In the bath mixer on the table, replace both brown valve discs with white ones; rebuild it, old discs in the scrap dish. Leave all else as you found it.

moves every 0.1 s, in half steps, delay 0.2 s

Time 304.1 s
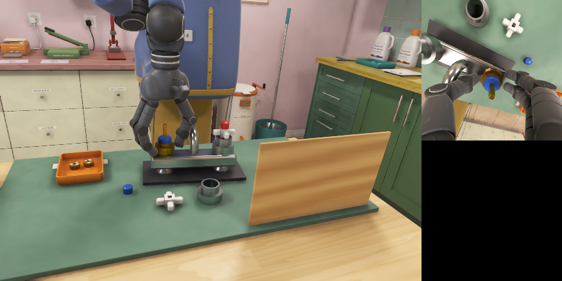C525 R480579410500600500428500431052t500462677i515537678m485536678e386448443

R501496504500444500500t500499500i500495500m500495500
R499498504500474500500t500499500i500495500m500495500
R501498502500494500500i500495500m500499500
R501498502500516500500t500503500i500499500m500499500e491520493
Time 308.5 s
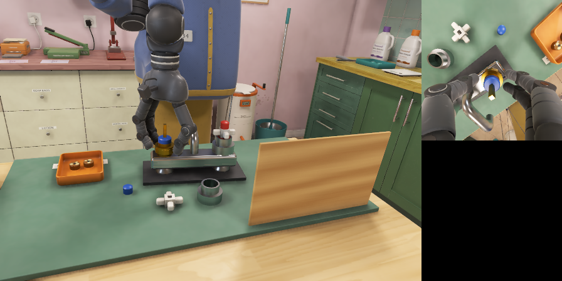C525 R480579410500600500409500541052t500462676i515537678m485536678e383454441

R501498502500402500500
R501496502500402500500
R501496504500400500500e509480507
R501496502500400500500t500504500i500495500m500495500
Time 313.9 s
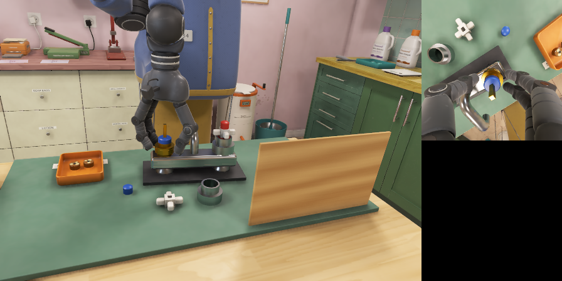C525 R480579410500600500405500532052t500462676i515537678m485536678e383453442

R501498502500402500500
R501498502500402500500
R501498502500402500500e511482507
R501496502500400500500t500504500i500495500m500495500
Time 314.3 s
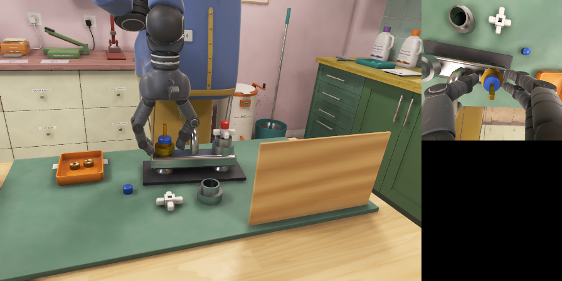C525 R480579410500600500408500461052t500462676i515537678m485536678e385448443

R501496504500402500500
R501498504500412500500t500504500i500495500m500495500e510484505
R503496501500442500500t500504500i500495500m500495500
R501496502500474500500t500499500i500495500m500495500
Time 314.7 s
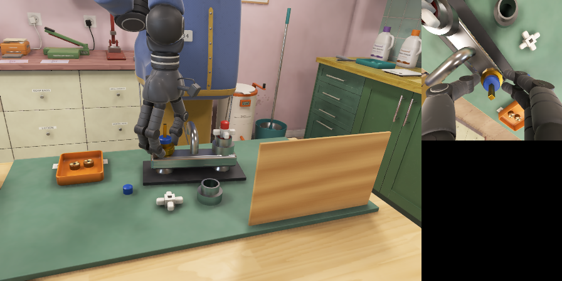C525 R480579410500600500463500407044t500465676i515532678m485531678e388443445

R501498502500496500500i500495500m500499500e492516495
R501498502500516500500i500495500m500501500e486526490
R501498504500552500500t500506499i500496499m500496499
R501498504498582501500t500514497i500492497m500490497
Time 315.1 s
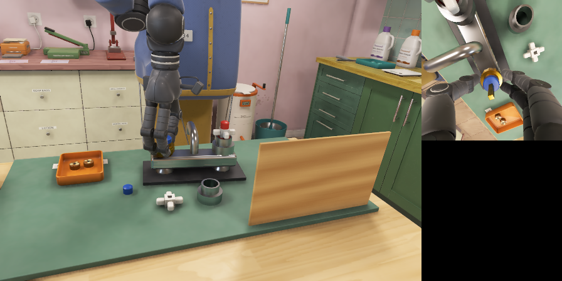C525 R480579410500600500472500404042t500464676i515528678m485529678e389443445

R501498504500596500500t500521494i500486495m500484495
R501496504500598500500e488524491
R501498504500598500500t500519494i500484495m500484495
R501498504498600501500
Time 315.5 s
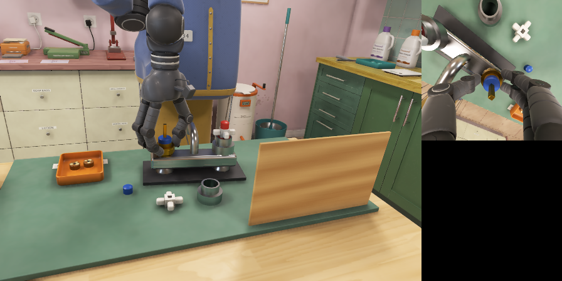C525 R480579410500600500423501436038t500467676i515527678m485528678e385448443

R501496504500600500500e495522491
R503496503500598500500
R503498503500598500500
R503498503500598500500e493524492
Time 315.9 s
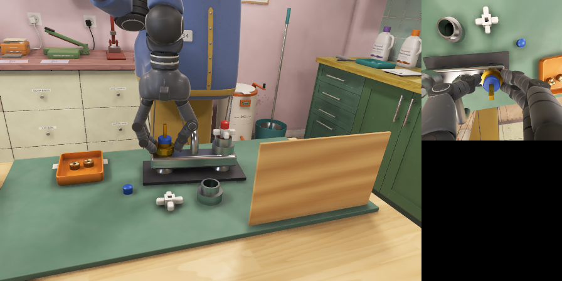C525 R480579410500600500400500503038t500468676i515527678m485528678e383452442

R503496503500598500500
R503496503500600500500
R503498503500600500500e495522491
R503496503501598502500
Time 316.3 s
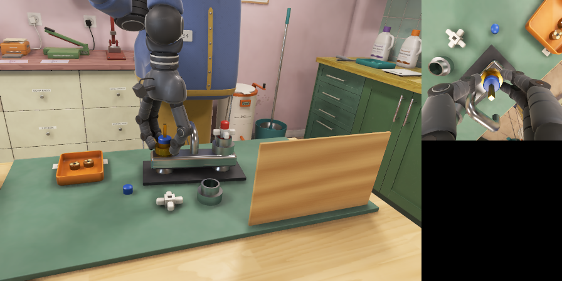C525 R479579410501600500427500568038t500468676i515527678m485528678e381456441

R505496502501598502500
R503498503500598500500e494522494
R503496503500598500500
R503496501500596500500
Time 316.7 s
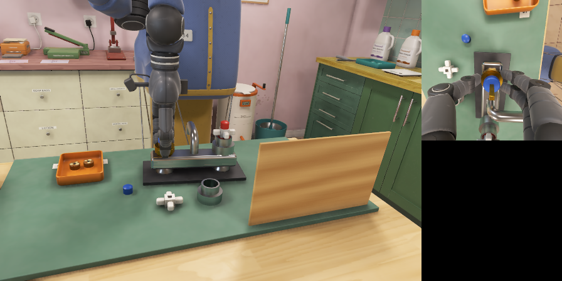C525 R479579410500600500491500600038t500468676i515527678m485528678e380460439

R504498501500566500500e499512496
R504496501500528500500
hold
hold
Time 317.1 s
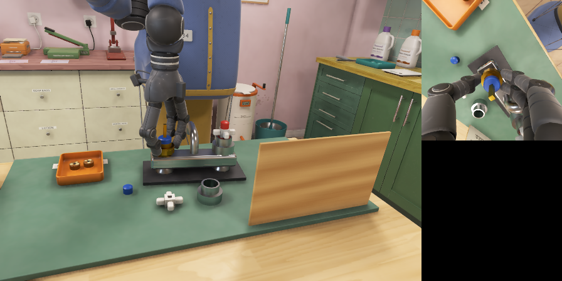C525 R479579410500600500546500589037t500468676i515527678m485528678e380463438

R501498502500500500500
hold
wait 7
R503496501500496500500t500510498i500491498m500491498e501494502
R503496501500494500500t500501500i500499500m500499500e504484505
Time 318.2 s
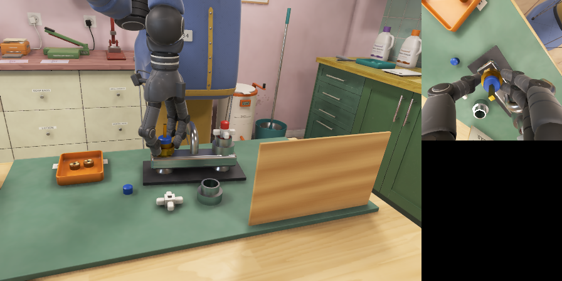C525 R479579410500600500547500588037t500468676i515527678m485528678e380463438

R503496501500492500500t500499500i500501500m500501500
R503498501500490500500t500498500i500502500m500502500
R503498501500488500500t500497500i500503500m500503500
R503498501500482500500t500495500i500507500m500506500
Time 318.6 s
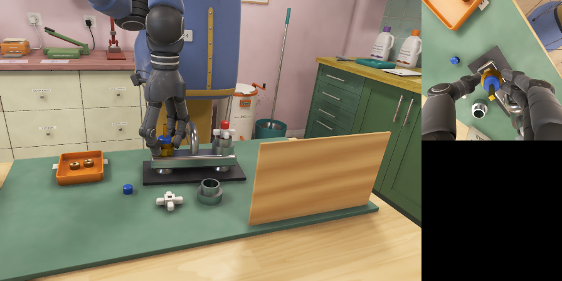C525 R479579410500600500543500590041t500466676i515529678m485530678e381460439

R501496504500452500500t500497500i500508499
R501496504500420500500t500499500i500505500e501488504
R501496504498404501500
R501498502498402501500e504484505
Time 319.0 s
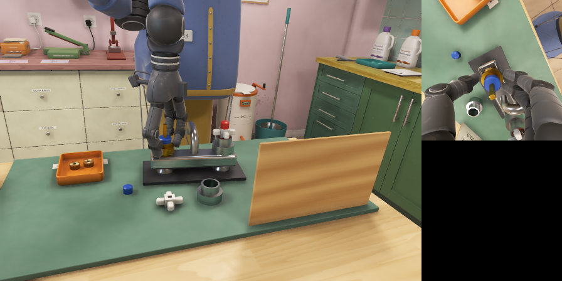C525 R480579410500600500525500597051t500462676i515535678m485535678e381460439

R503498501500402500500i500499500
R501496502500402500500e505484507
R501498504500400500500
R501496504500400500500e506482506
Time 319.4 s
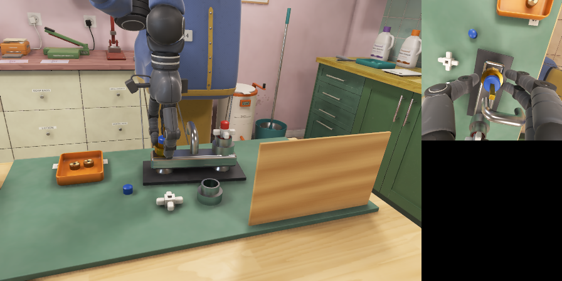C525 R480579410500600500456500590052t500462676i515537678m485536678e382456440

R501496502500402500500
R501496502500402500500e506484506
R501498502500402500500
R503496503500402500500e508482505
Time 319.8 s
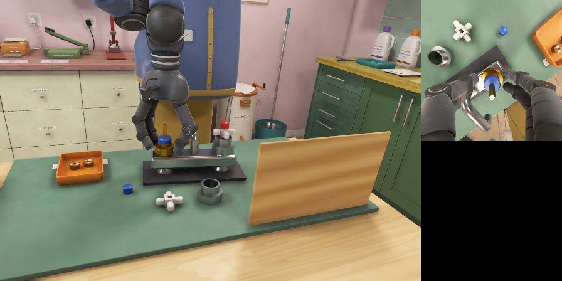C525 R480579410500600500407500537052t500462676i515537678m485536678e384451442

R501498504500402500500
R501498504500400500500e511482507
R501498502500400500500i500499500m500499500
R501496502500402500500t500505500i500495500m500495500
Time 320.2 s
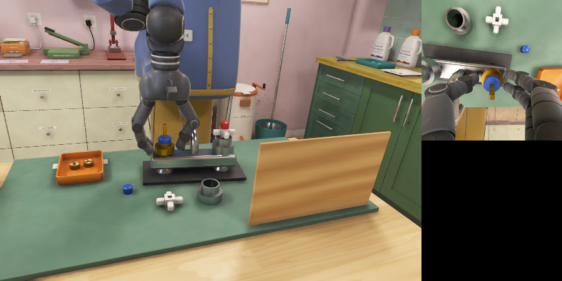C525 R480579410500600500406500466052t500462676i515537678m485536678e386447443

R501496502500402500500e513480506
R501496504500418500500t500505500i500495500m500495500
R501496504500450500500t500499500i500495500m500495500e499504498
R501498502500480500500t500499500i500495500m500495500
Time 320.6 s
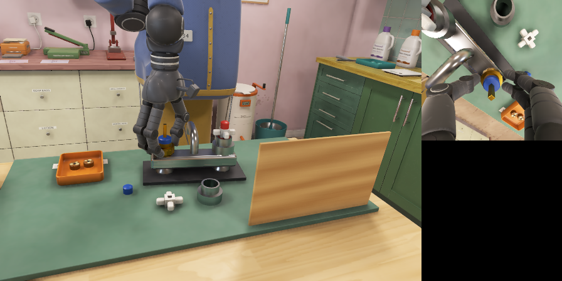C525 R480579410500600500460500408045t500465677i515532678m485532678e389441446

Ri500494500m500501500
R501498504500522500500t500508499i500496499m500496499
R501498504500560500500t500516496i500492497m500491497
R501498504500588500500t500521493i500486495m500485495
